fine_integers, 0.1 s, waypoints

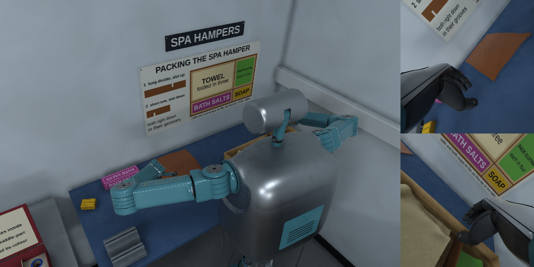R 523 -429 133, 14 2 -99, 98 15 15, 31, tips 15 24 124, 21 70 125, 4 70 125. L 436 332 122, -1 0 -100, -99 15 1, 30, tips 15 -24 125, 21 -69 125, 4 -70 125. Base. Camera -557 628 1200, 70 -38 -60, -46 -89 2
52276,-42911,13284,19833,23043,1685,3073,1499,2402,12435,2132,6968,12521,396,6981,12533,43650,33183,12185,20463,-23771,-120,3028,1499,-2421,12453,2090,-6926,12520,401,-6971,12497,0,0,0

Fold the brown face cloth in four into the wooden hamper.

52203,-42870,13153,19909,23117,1610,3090,1492,2356,12384,2128,6953,12517,405,6935,12524,43644,33187,12187,20529,-23706,-152,3029,1473,-2412,12397,2087,-6932,12517,398,-6978,12493,-23,-61,-2
